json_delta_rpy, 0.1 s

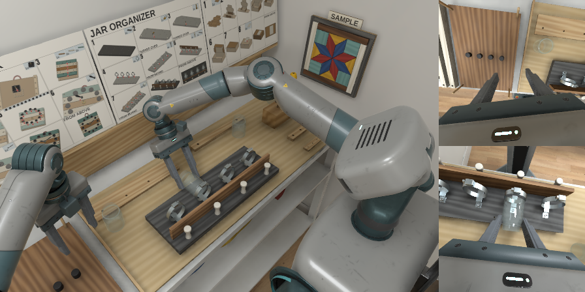R 591 -11 73, -49 0 -87, -1 100 0, 56. L 564 356 184, 0 0 -100, 26 -97 0, 77. Base. Camera 13 413 887, 52 -51 -68, -70 -71 0

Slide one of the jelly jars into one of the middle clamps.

{"right": {"position": {"x": -2.4, "y": 0.3, "z": 0.7}, "grip": 0.36}}
